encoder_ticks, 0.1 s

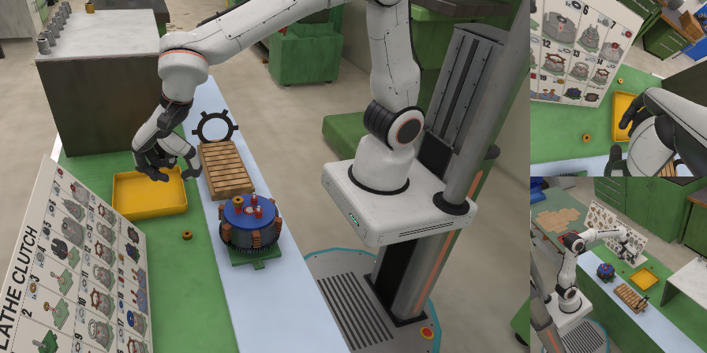R joints -5 14 100 -38 65 26, 611 5 990, -32 6 -94, 80 -52 -30, 19, tips 24 38 155, 24 95 156, 9 62 105, -14 57 94, -30 55 84. Torso joints 489. Base. Camera 642 705 1498, -26 -77 -59, -95 30 4
1996,2212,3180,1616,2790,2349,19,24,38,155,24,95,156,9,62,105,-14,57,94,-30,55,84,489,0,0,2048

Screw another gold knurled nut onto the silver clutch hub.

2043,2261,3123,1699,2754,2174,19,24,38,155,24,95,156,9,62,106,-14,57,94,-30,56,84,489,0,0,2048
